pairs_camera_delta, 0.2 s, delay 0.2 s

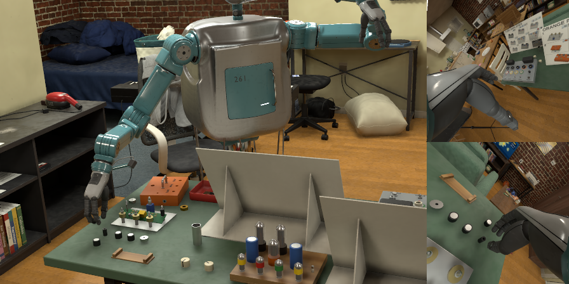R -347 230 1778, 5 95 31, -40 30 -86, 23, tips 15 28 125, 24 66 126, 7 66 126. L 533 -336 1952, 6 95 31, -41 -26 88, 96, tips 15 12 123, 21 -106 124, 4 -106 125. Base. Camera 807, -6 -95 -31

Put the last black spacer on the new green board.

R: position x=+7 y=+11 z=+2 thumb thumb_x=+0 thumb_y=-1 thumb_z=+0 index index_x=+0 index_y=+0 index_z=+0 middle middle_x=+0 middle_y=+1 middle_z=+0 | L: position x=+0 y=+0 z=+0 | base forward=+0 left=+0 turn_left=+0.0
